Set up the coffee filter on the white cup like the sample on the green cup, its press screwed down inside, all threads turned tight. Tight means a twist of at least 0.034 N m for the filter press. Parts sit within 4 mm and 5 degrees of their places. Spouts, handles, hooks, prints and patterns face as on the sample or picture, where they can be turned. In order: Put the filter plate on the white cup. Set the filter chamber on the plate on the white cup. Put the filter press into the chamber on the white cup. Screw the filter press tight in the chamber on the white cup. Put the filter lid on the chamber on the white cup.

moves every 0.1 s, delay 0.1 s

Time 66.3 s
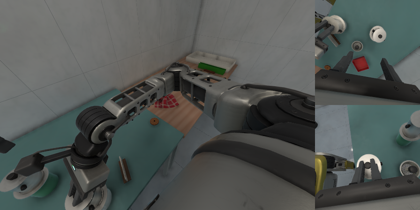C544 R448589256461580454424500565016e517548335 L411553275493600505402492520076e390495205

R500507500
R500505500
R501503501
R501502501
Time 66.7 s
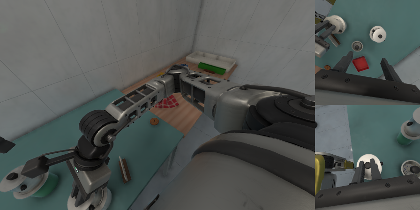C544 R448591256461580454424500565016e518549335 L411553275493600505402492520076e390495204

hold
R500501500
hold
R500501500500500499521
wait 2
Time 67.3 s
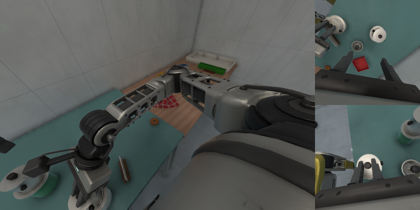C544 R448591256461580454424501565035e518549335 L411553275493600505402492520076e390495205

hold
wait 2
R505490506
R511479512e515483509
R516471519500500501500
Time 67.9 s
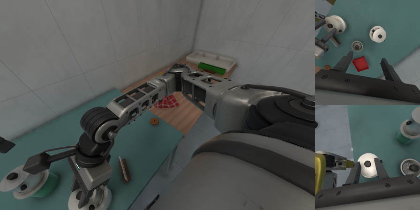C544 R449588258462580454424501565037e519548336 L411553275493600505402492520076e391495205

R519469523499500502500
R522470526498500502500
R523471527498500501532
R523473526498500501500
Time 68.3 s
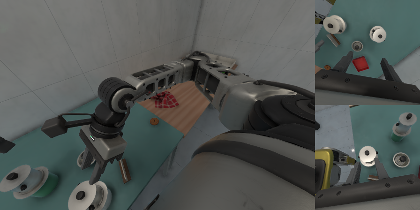C544 R458575268459578453424500565037e533540340 L411553275493600505402492520076e390495204

R521476523498500502500
R516481519
R511486513499499500500
R505493507
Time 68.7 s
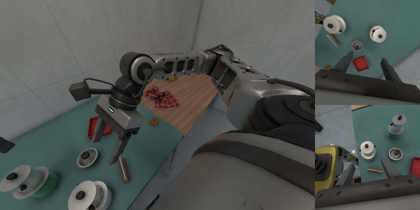C544 R466565278458576451424500565069e551535341 L411553275493600505402492520076e390495204

R501498502500500500500
hold
hold
hold
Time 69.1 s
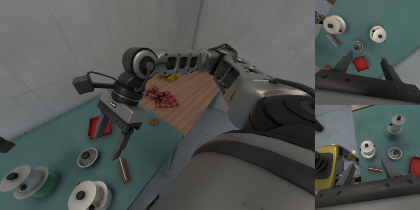C544 R467564279458576451424500565069e552535341 L411553275493600505402492520076e390495204

hold
hold
hold
hold
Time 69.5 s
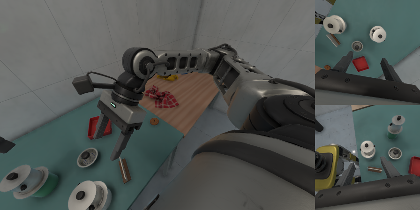C544 R467564279458576451424500565069e552535341 L411553275493600505402492520076e390495204

hold
hold
hold
hold
